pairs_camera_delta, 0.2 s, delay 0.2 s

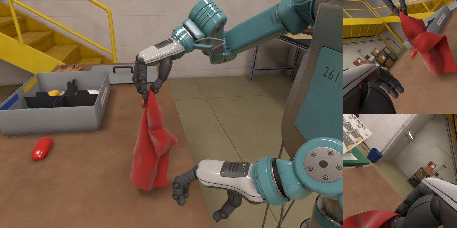R -58 -48 566, -26 89 38, -92 -10 -39, 0, tips 13 39 125, 18 50 125, 3 47 125. L 54 165 434, -28 78 56, 87 46 -19, 52, tips 15 -13 124, 21 -80 125, 4 -80 125. Base. Camera 510, 0 -88 -48

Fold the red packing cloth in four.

R: position x=+0 y=+0 z=+0 grip=+1 thumb thumb_x=+4 thumb_y=+21 thumb_z=-8 index index_x=+2 index_y=-14 index_z=-6 middle middle_x=+1 middle_y=-6 middle_z=-3 | L: grip=+1 thumb thumb_x=+0 thumb_y=+0 thumb_z=+0 index index_x=+0 index_y=+0 index_z=+0 middle middle_x=+0 middle_y=+0 middle_z=+0 | base forward=+0 left=+0 turn_left=+0.0
